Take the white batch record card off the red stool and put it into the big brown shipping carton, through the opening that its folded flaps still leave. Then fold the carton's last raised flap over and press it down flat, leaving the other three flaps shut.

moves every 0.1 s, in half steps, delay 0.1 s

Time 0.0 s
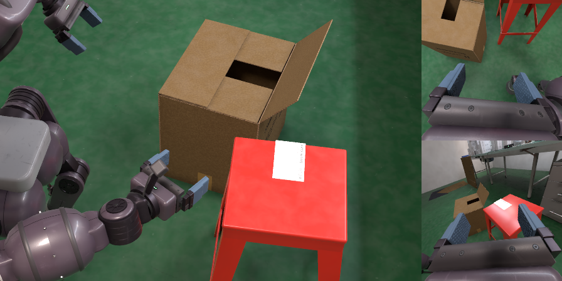C547 R493768478564507576577500436094e382764411 L429785601568573488471511405094e324706597

hold
R497510501 L497506501e501506487
R496530500501500503500e496518498 L493522501501500503500e505514472
R494550500500500504500e497534497 L494540500500500504500e512522466
R498556499e500544494 L498548499e517526474
R502546501e504544495 L502548501e519524484
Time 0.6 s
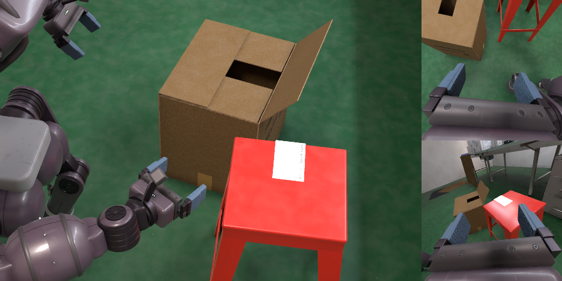C547 R492776478564508576577502436094e381768411 L428791601566574488471511405094e325708593

R504532500e507540492 L504540500499500497500e518522492
R507514499500500496500e508530490 L507526499500500496500e513518494
R507500499 L509508499500500496500e507512494
R503492499 L504500500e500506494
Le499502497
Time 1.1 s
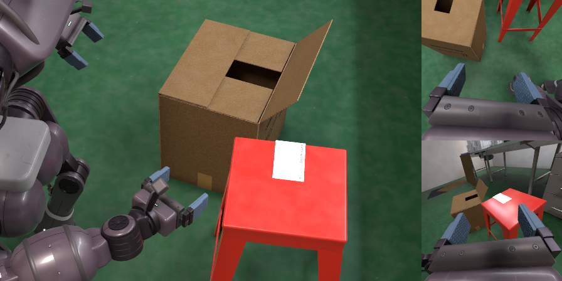C547 R493781478564507576577500436094e383776409 L429798601568573488471511405094e329713590

hold
hold
L510500496503506499500
L523500490506512496500
L539498483507520492500
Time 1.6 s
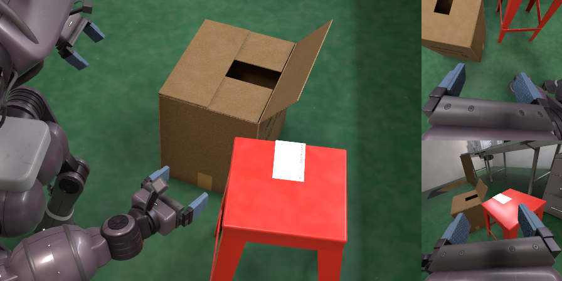C547 R493781478564507576577501436094e383776409 L431798601568572487469512406094e329714590

L548498478510524491500
L560498475512530492500
L565498472513534490500
L567498473513536488500
L565498472513534488500
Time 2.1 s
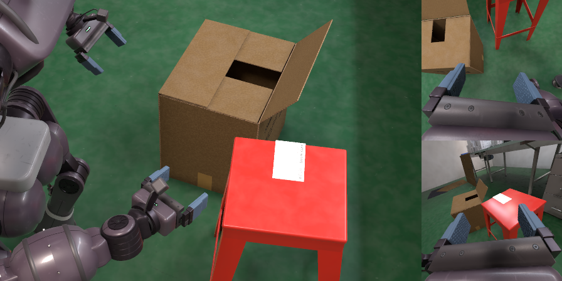C547 R493781478564507576577501436094e383776409 L444797595569569477449524418094e335724597

L566498471513534488500
L566498471513534490500
L568500471515536491500
L568500471515536489500
L566500471513536488500
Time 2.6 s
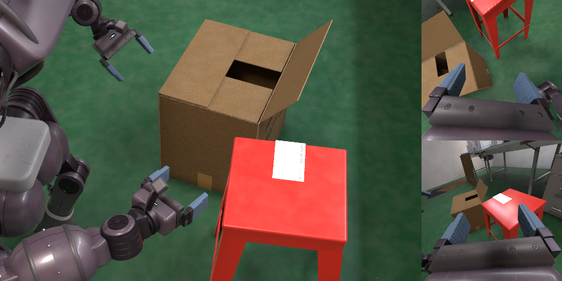C547 R493781478564507576577501436094e383776409 L461797587566566465430539440094e347737609

L565498472513534490500
L565498472513534490500
L565500472513534488500e589534558
L566500471513536488500
L566500471513536488500
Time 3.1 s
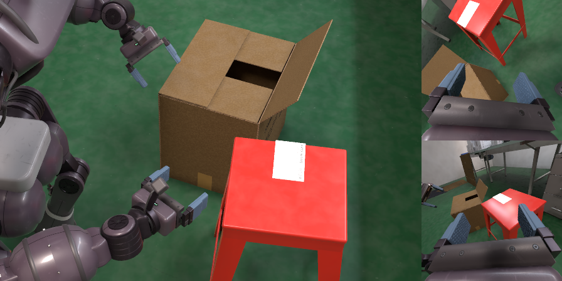C547 R493781478564507576577501436094e383776409 L478797580561564453420552468094e366748624

L565504472513534490500
L565508472513534488500
L565512472515534489500
L564516474515536489500
L563518472513536490500
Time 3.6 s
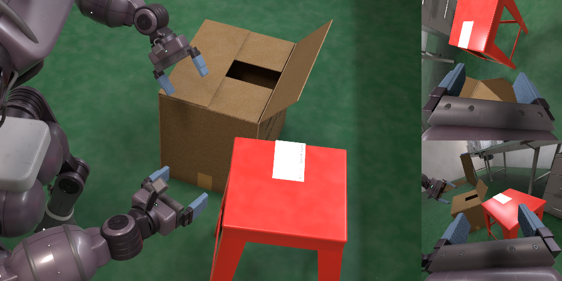C547 R493781478564507576577501436094e383776409 L495798573551565444421562500094e391754635

L563520474513536490500
L563520472513534488500
L564520474513534488500
L564520474513536490500
L564520474515536491500
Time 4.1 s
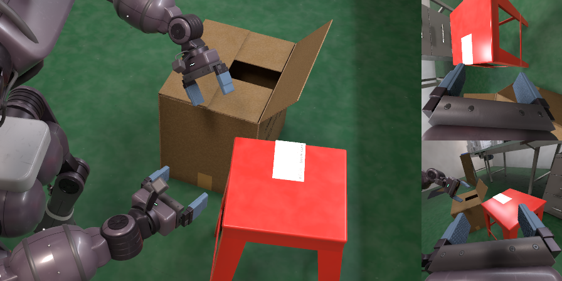C547 R493781478564507576577501436094e383776409 L511803566540568438432567530094e417756640

L565520472515534489500
L563520472513534488500
L564520474513536488500
L564520474513536488500
L564520474515534489500
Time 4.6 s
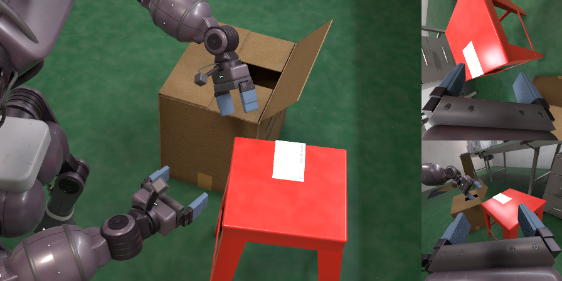C547 R493781478564507576577501436094e383776409 L527808559527572437453567557094e441757636

L563520474515534491500
L559518476513532490500
L554516479510530491500
L543512485509522493500
L532508489507516494500
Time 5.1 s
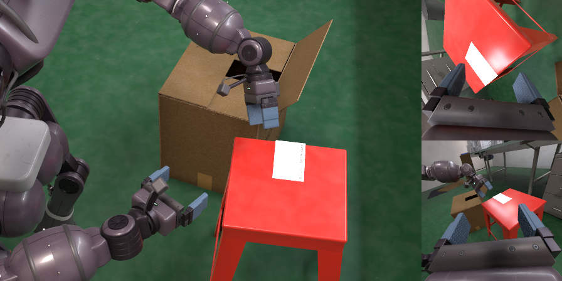C547 R493781478564507576577501436094e383776409 L542813554516577439477563574094e460758627

L516506493
L505502498503504499500
L500500500
L500498500500500500500
L500500500
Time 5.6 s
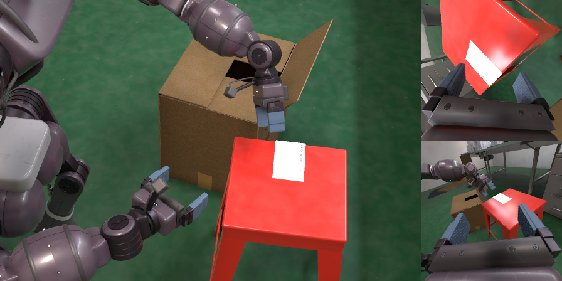C547 R493781478564507576577501436094e383776409 L545813552514579440482562577094e466758623

hold
L504510500
L514524497
L524542495
L533552492
L531556489
